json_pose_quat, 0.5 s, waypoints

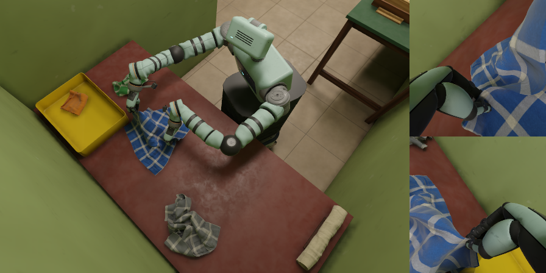R 731 -55 163, 7 5 -100, 80 59 9, 0, tips 13 32 104, 18 39 104, 4 36 103. L 636 115 59, 0 0 -100, -77 -63 0, 0, tips 14 -31 105, 18 -42 105, 3 -39 104. Base. Camera 697 606 1178, -19 -36 -91, -90 44 1
{"right": {"position": [0.731, -0.055, 0.163], "rotation": [0.020, 0.448, 0.893, 0.039], "gripper": 0.000, "thumb": [0.013, 0.032, 0.104], "index": [0.018, 0.039, 0.104], "middle": [0.004, 0.036, 0.103]}, "left": {"position": [0.636, 0.115, 0.059], "rotation": [0.001, -0.904, 0.428, 0.001], "gripper": 0.000, "thumb": [0.014, -0.031, 0.105], "index": [0.018, -0.042, 0.105], "middle": [0.003, -0.039, 0.104]}, "base": [0.000, 0.000, 0.000]}

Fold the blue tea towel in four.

{"right": {"position": [0.723, -0.062, 0.158], "rotation": [0.021, 0.486, 0.873, 0.038], "thumb": [0.018, 0.064, 0.084], "index": [0.014, 0.015, 0.089], "middle": [0.005, 0.027, 0.097]}, "left": {"position": [0.621, 0.135, 0.098], "rotation": [0.013, -0.880, 0.475, -0.005], "thumb": [0.018, -0.068, 0.083], "index": [0.015, -0.017, 0.090], "middle": [0.004, -0.030, 0.097]}}
